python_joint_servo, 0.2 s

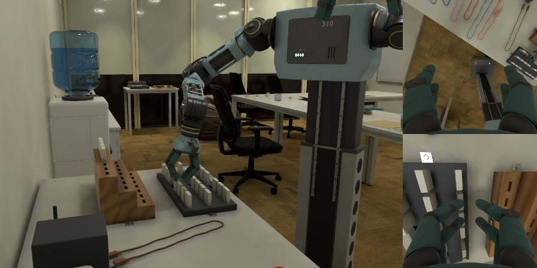R joints 29 54 -60 102 40 -73 78, 442 -286 104, 19 -12 -97, 83 -51 22, 19, tips 19 -17 131, 19 17 131, -19 18 131, -19 -18 131. L joints 138 36 -122 78 -54 98 -56, 503 233 562, 0 0 -100, 0 -100 0, 112, tips 19 66 131, 19 -66 131, -19 -66 131, -19 66 131. Torso joints 822. Base. Camera 1240 457 468, -76 -62 -20, -64 77 1
right.servo_j([0.514, 0.940, -1.039, 1.784, 0.703, -1.280, 1.370])
right.gripper.move(0.019)
right.move_thumb(0.019, -0.017, 0.131)
right.move_index(0.019, 0.017, 0.131)
right.move_middle(-0.019, 0.018, 0.131)
right.move_ring(-0.019, -0.018, 0.131)
left.servo_j([2.408, 0.635, -2.129, 1.366, -0.944, 1.711, -0.984])
left.gripper.move(0.112)
left.move_thumb(0.019, 0.066, 0.131)
left.move_index(0.019, -0.066, 0.131)
left.move_middle(-0.019, -0.066, 0.131)
left.move_ring(-0.019, 0.066, 0.131)
torso.move(0.822)
base.move(0.000, 0.000, 0.000)

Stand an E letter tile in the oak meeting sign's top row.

right.servo_j([0.489, 0.903, -1.060, 1.763, 0.657, -1.261, 1.398])
right.move_middle(-0.019, 0.017, 0.131)
right.move_ring(-0.019, -0.017, 0.131)
